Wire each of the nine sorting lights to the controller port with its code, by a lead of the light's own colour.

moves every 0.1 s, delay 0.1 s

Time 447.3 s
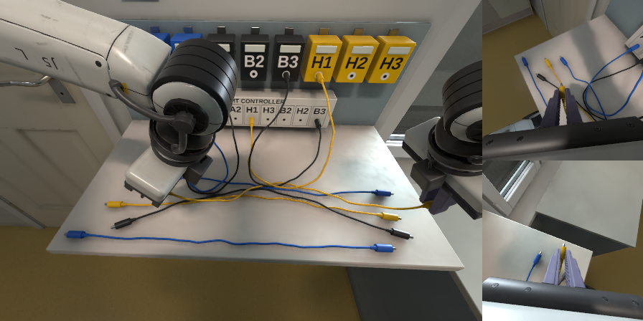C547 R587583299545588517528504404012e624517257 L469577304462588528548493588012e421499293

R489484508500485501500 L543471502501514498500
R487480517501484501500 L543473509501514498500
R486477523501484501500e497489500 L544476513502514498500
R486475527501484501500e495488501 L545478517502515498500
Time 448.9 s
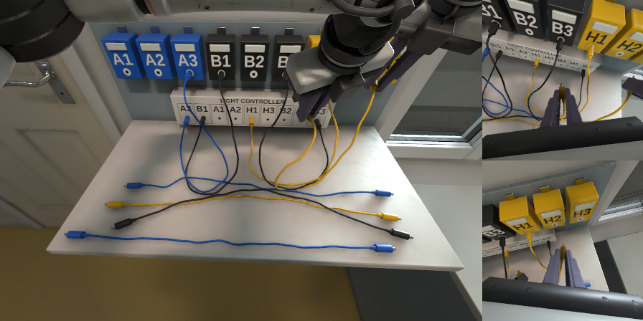C547 R566552352503587549595513471012e615509266 L536569347509586550596479518012e456508297

R499508522502484501500 L512539534502514497500
R500509520502485501500 L510538531502513498500
R500508517502487501500 L509535528502512498500
R499506513501490501500 L507529523501509499500
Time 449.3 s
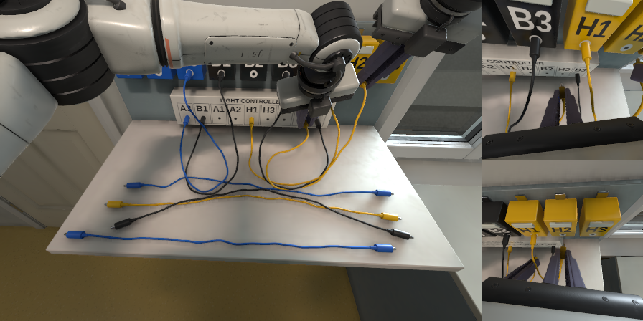C547 R566555360492586551598515490012e616514267 L540583359520585549597477501012e456520301

R499504509500494501500 L504521516501505499500
R500503505 L502513509501502499500
R500501502501500500500 L501505504
hold
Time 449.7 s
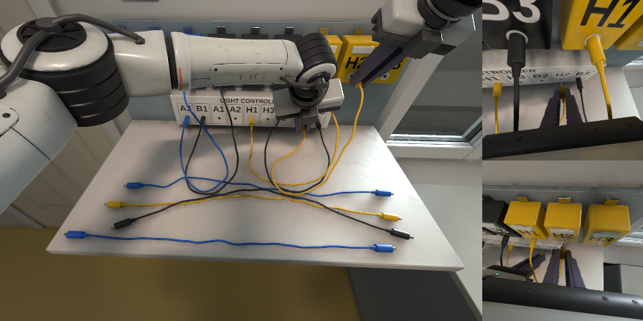C547 R565556362489585551599516495012e616515268 L542589364523584549597476496012e457525302

hold
hold
hold
hold
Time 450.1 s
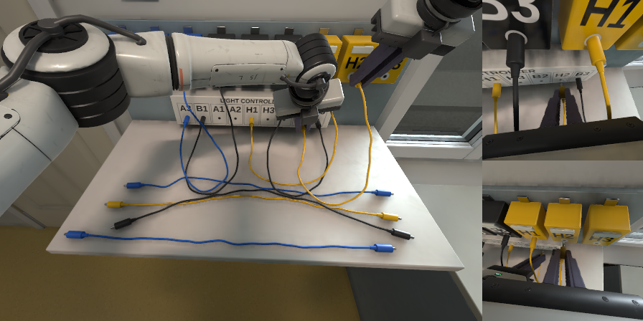C547 R566556362489585551599516495012e616515268 L542589363523584549597476496012e457525302

hold
hold
hold
hold
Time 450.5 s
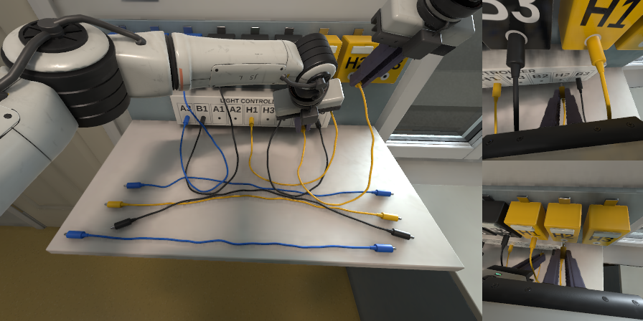C547 R566556362489585551599516495012e616515268 L542589363523584549597476496012e457525302

hold
hold
hold
R500500503499499500500 L500500503
R500500506 L500500507499501500500
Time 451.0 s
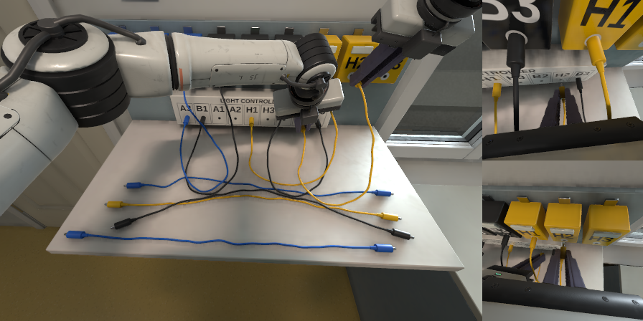C547 R566556363489586550599516496012e615515269 L542589364523584549597476496012e457525302

R499500507 L500501507
R500500506 L500501507
R501500508 L501500509
R501500513 L501499513501500500500
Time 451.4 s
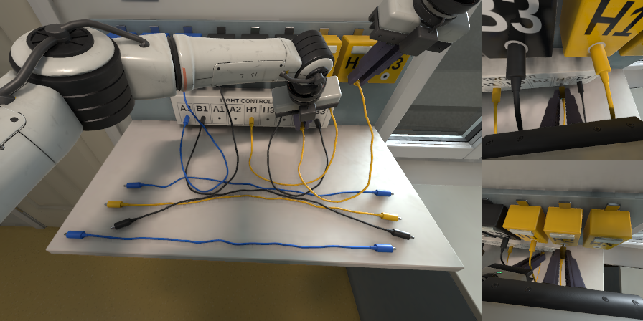C547 R566556366488586549599516496012e613515271 L542589367523585548597476496012e459526302

R501501518503500500500 L501500519503499500500
R501501521505501500500 L501501522505499499500
R501500520505501500500 L501501520
L501501520504500499500
